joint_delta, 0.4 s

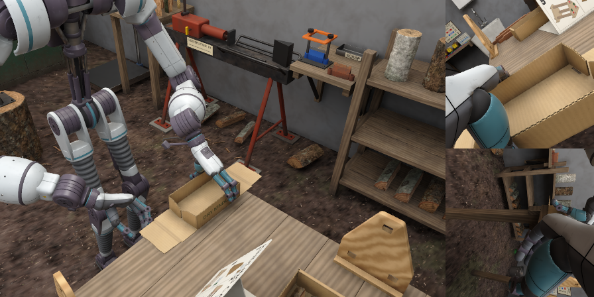R joints -8 46 -25 115 46 -19 -82, 465 -198 767, 79 -3 -62, 4 100 0, 31, tips 22 33 153, 29 83 154, 6 85 154. L joints 18 26 -40 114 -4 -72 46, 565 62 822, 13 -1 -99, -99 4 -13, 119, tips 21 39 135, 30 -155 135, 6 -148 142. Torso joints 566. Base. Camera 1210 -672 1772, -50 61 -62, 77 64 1

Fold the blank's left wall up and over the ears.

R545491495497501464516504t500498500i500502500m500501500 L499500500495500504501500t500499500i500504502m500502501
